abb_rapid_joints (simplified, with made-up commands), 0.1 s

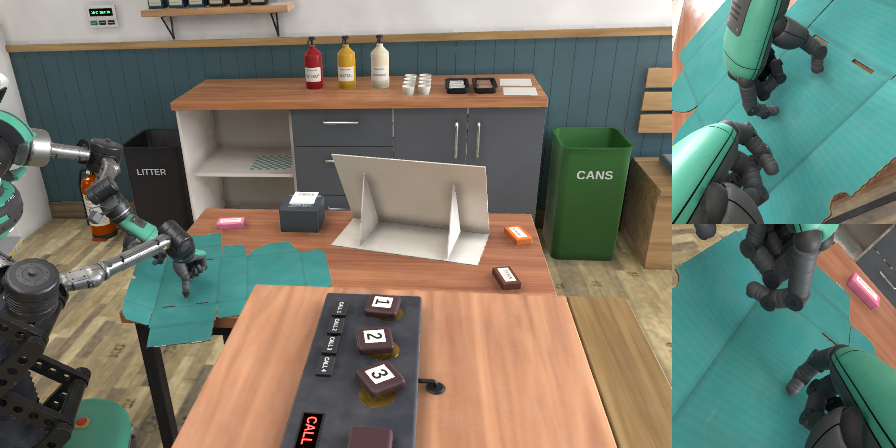R joints 65 35 -69 85 91 -62 -50, 505 -45 12, 1 0 -100, 4 100 0, 42, tips 15 8 118, 15 87 119, 6 44 74, -10 40 66, -22 39 60. L joints 70 38 -82 126 40 -87 74, 390 30 50, -16 4 -99, -97 18 16, 28, tips 15 -18 106, 16 -77 107, 6 -44 74, -10 -40 66, -22 -39 59. Torso joints 239. Base. Camera 719 -1450 814, 11 90 -43, 99 -15 -5
T_ROB_R: MoveAbsJ [64.5,35.0,-68.9,85.1,90.6,-61.5,-49.7], v10, fine, tool0;
T_ROB_R: g_MoveTo 41.9;
T_ROB_R: Set_thumb [15.1,8.2,117.6];
T_ROB_R: Set_index [15.0,86.6,119.3];
T_ROB_R: Set_middle [6.0,43.5,74.1];
T_ROB_R: Set_ring [-9.8,40.0,66.3];
T_ROB_R: Set_little [-21.6,39.5,59.7];
T_ROB_L: MoveAbsJ [69.7,38.5,-82.2,125.6,40.1,-87.0,73.7], v10, fine, tool0;
T_ROB_L: g_MoveTo 27.7;
T_ROB_L: Set_thumb [15.5,-17.7,106.2];
T_ROB_L: Set_index [16.0,-77.1,107.5];
T_ROB_L: Set_middle [6.0,-43.6,74.1];
T_ROB_L: Set_ring [-9.8,-40.2,66.1];
T_ROB_L: Set_little [-21.6,-38.9,59.4];
Set_torso [238.9];
Set_base [0.0,0.0,0.0];

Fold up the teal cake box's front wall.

T_ROB_R: MoveAbsJ [63.7,34.0,-70.1,83.0,89.8,-61.4,-50.6], v150, fine, tool0;
T_ROB_R: g_MoveTo 46.8;
T_ROB_R: Set_thumb [15.3,6.2,118.6];
T_ROB_R: Set_index [15.2,90.6,120.3];
T_ROB_R: Set_middle [6.0,43.3,74.8];
T_ROB_R: Set_ring [-9.9,40.8,66.4];
T_ROB_R: Set_little [-21.3,39.7,59.9];
T_ROB_L: MoveAbsJ [66.2,44.6,-88.6,132.9,23.4,-82.8,79.9], v300, fine, tool0;
T_ROB_L: g_MoveTo 28.3;
T_ROB_L: Set_thumb [15.5,-16.7,106.3];
T_ROB_L: Set_index [15.9,-77.2,107.5];
T_ROB_L: Set_middle [6.0,-43.7,74.2];
T_ROB_L: Set_ring [-9.9,-40.3,66.1];
T_ROB_L: Set_little [-21.4,-38.9,59.5];
Set_base [0.0,0.2,0.0];
